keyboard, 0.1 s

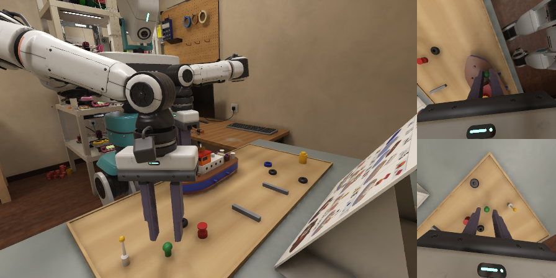R -88 278 323, 0 100 0, -100 0 7, 35. L -80 253 597, 0 100 0, -49 0 87, 17. Base. Camera 1161, -1 29 96, 100 3 0

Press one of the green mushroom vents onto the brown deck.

L> x17
